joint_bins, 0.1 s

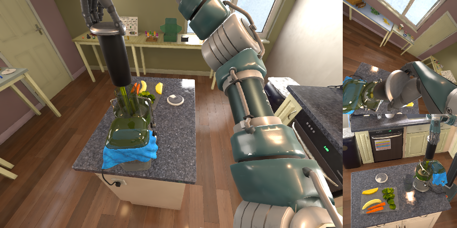R joints 110 28 -65 63 91 -92 -1, 630 -93 611, 0 -2 -100, 77 64 -1, 89, tips 15 -9 124, 21 95 125, 4 96 125, -13 95 122, -28 99 105. Torso joints 914. Base. Head -28 45. Camera 127 -42 724, 62 -33 -71, -47 -88 0

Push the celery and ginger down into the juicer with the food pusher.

127 129 127 131 127 129 129 197 128 128 128 128 128 128 128 128 128 128 128 128 128 128 128 128 128 128 128 128 128
